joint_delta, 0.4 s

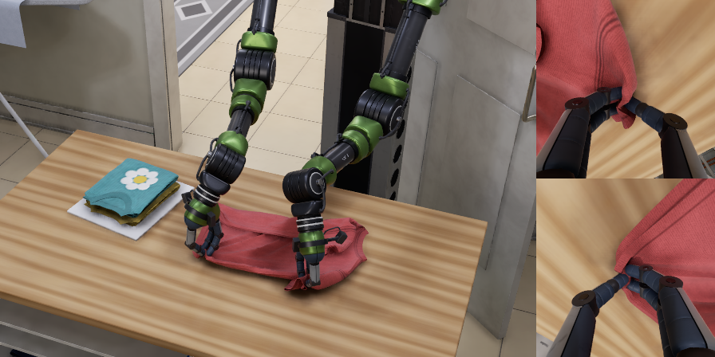R joints -20 38 47 -30 -55 -129, 714 -39 31, 1 0 -100, -94 34 -1, 0, tips 0 -4 146, 12 8 146, -12 8 146. L joints -4 27 66 -32 -67 -125, 682 234 35, 1 0 -100, 71 71 0, 0, tips 0 5 140, 12 -8 144, -12 -9 144. Torso joints 674. Base. Camera 1895 840 1293, -70 -41 -58, -52 86 1

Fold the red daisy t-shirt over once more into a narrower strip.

R499457583500494498501t500533477i500475486m500474485 L492463589492485482500t500480488i500518490m500519490
